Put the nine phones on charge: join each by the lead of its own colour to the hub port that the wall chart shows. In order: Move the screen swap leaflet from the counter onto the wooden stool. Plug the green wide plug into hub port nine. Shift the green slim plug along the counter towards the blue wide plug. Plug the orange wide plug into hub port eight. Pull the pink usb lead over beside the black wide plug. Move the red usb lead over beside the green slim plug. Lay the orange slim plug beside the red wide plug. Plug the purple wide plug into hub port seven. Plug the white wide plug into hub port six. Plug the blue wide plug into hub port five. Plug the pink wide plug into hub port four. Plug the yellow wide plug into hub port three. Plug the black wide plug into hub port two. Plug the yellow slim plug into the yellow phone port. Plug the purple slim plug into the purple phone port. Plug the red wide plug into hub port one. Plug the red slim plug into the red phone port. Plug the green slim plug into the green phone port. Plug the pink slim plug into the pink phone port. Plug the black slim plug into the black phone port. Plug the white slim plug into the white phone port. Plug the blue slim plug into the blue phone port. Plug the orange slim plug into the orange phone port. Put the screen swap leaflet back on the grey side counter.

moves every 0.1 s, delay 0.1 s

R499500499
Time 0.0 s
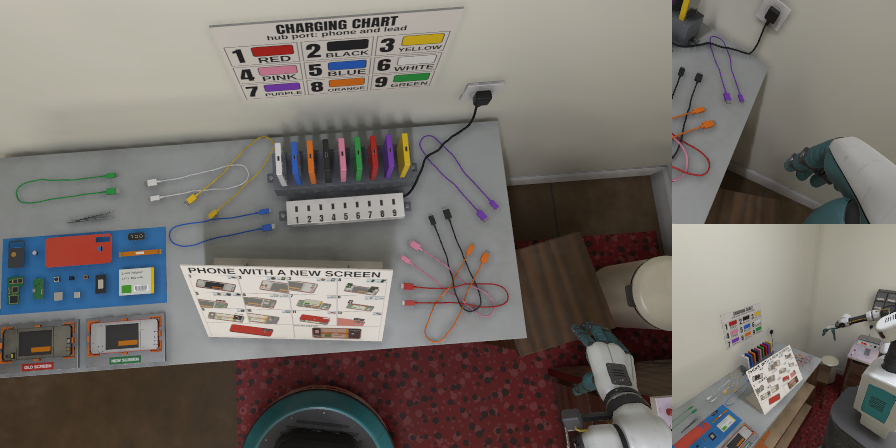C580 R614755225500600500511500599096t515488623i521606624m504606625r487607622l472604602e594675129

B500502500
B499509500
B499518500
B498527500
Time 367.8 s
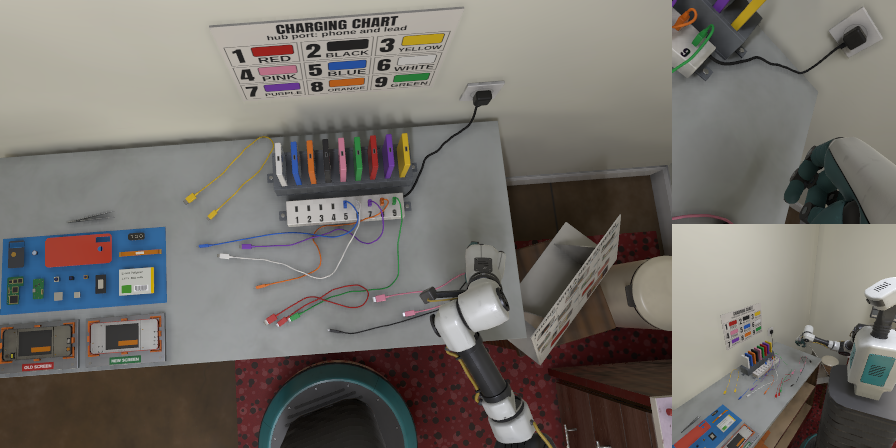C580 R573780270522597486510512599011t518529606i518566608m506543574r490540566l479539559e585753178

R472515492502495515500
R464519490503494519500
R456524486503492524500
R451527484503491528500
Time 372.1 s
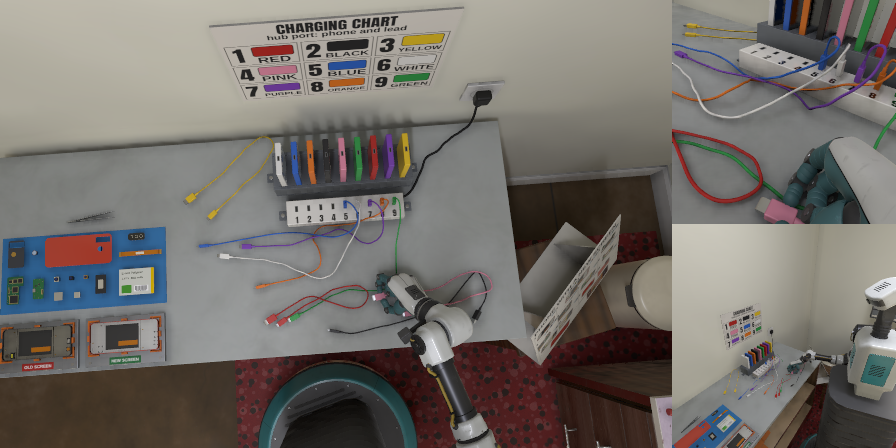C580 R525819258453587488469496595003t518534605i518561606m506543570r490540562l479540556e571767163

Ri502488495m500500497r500500497l500500498
hold
Rt500510495m500500497r500501497l500501498
hold
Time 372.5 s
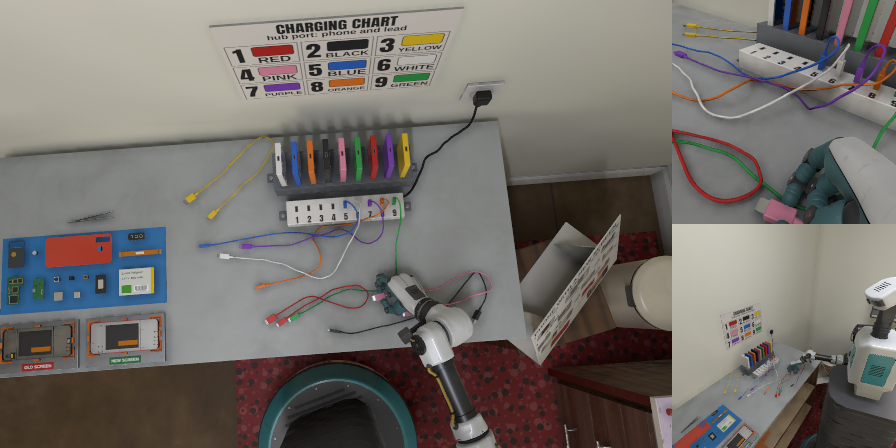C580 R525819258453587488469496595003t518534605i519561607m506543566r490540559l479540553e571767163

R499501500500500500500
Rm500501499r499501499l500501499
hold
Rt501512494i501488494m500502499r500501499
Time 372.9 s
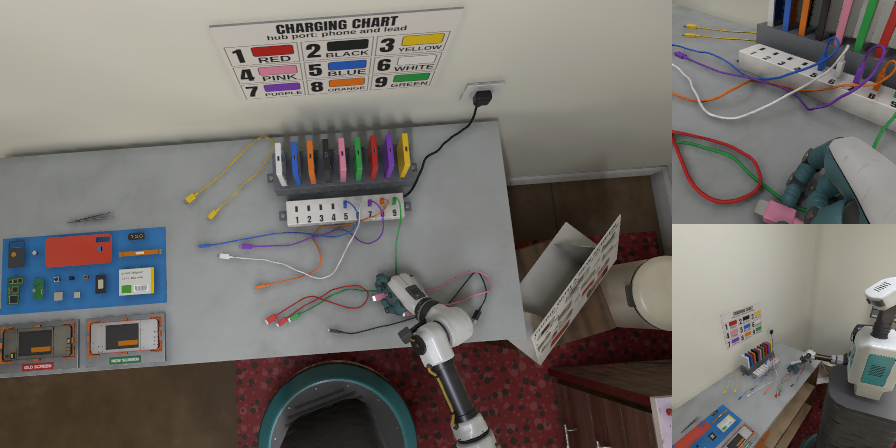C580 R525819258453587488469496595003t518534606i519561607m506543564r490541557l478541552e572767163

R499501500
hold
Rr499502499
hold
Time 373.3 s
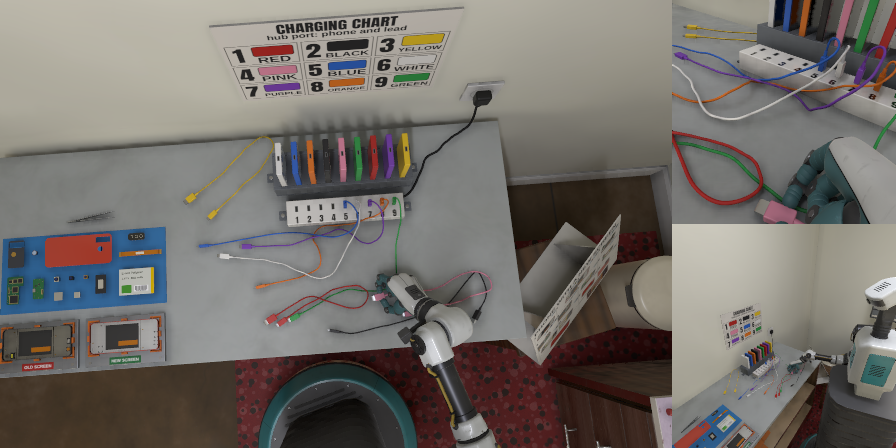C580 R525818258452587488469496595004t518534606i518561607m506545563r490542556l478541551e571767163

hold
R500502499t501510495i502490495m500500501r500500501
R501504498499500500500t500503499i501497498m500499505l501498502
R501505497t499494502i499506500m500497508r500498505l500499504
R501505497499500499500t499492500i499509500m500499507r500497509l500498505
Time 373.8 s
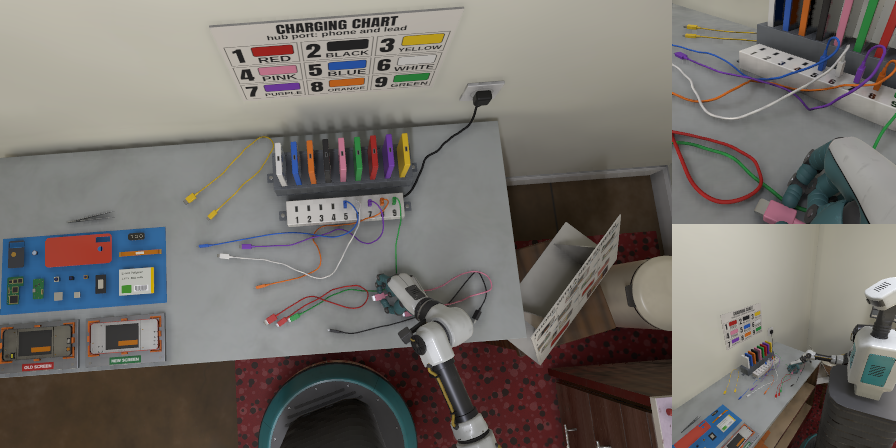C580 R525819258452587488469496595004t518534606i518561607m506544566r490543557l478540552e572767163

Rt499490501i498510501m500500506r500498507
Rt498489502i498509502m500501504r500499505l501500502
Rt498490502i498508502m500500503l501500502
Rt498492501i499507502
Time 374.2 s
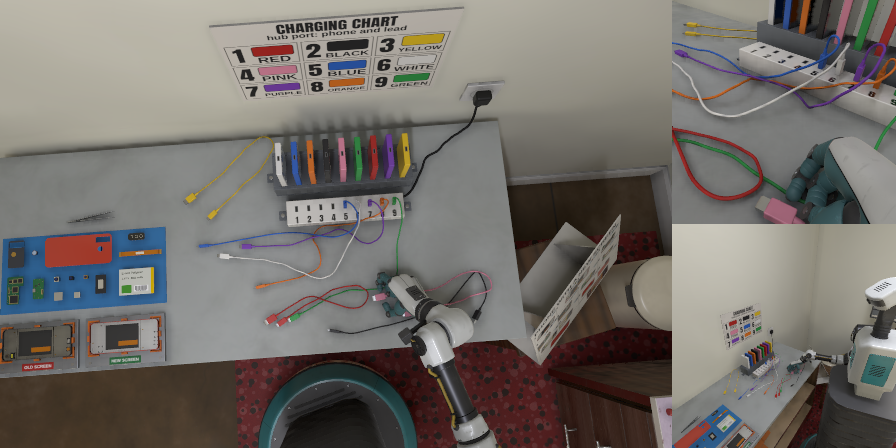C580 R525819257453587488469497595017t518524606i517569607m506544574r490540565l478539557e572766163

R501502499t498493501i499506502l500500502
R504496500t498496501l500500502
R506490501t498498500
R507485502t500503500i499500500
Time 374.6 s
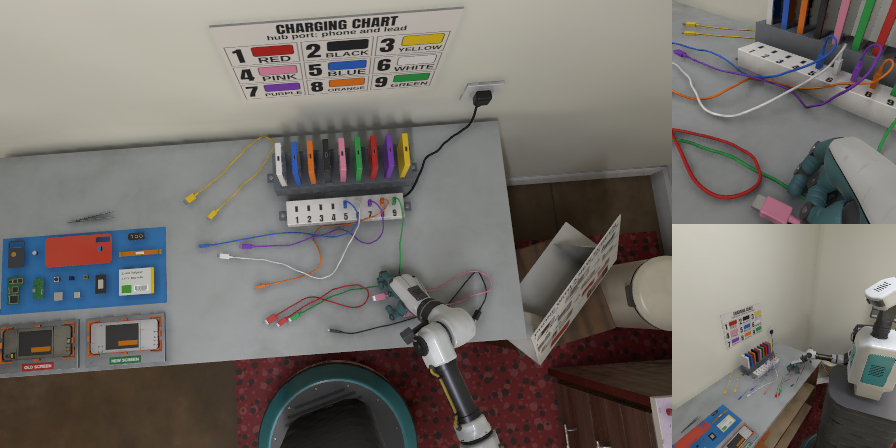C580 R527817257453587487469497595025t516519607i516575608m506543574r490540566l478539559e573766163

R506487502t501504500i501496499
Rt501504500
Ri501496500
Ri500498500
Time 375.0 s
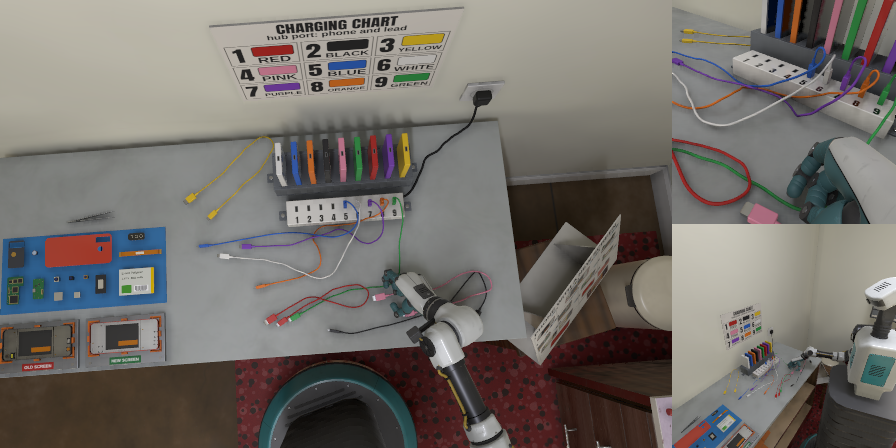C580 R529813258453587487469497595020t517523606i517571608m506543574r490540566l478539560e578763163

R499500500t500501500
R498502500500501500500t500503500i500495500
R496506500500504501500t500503500
R494509500500505501500t501504500i501495500
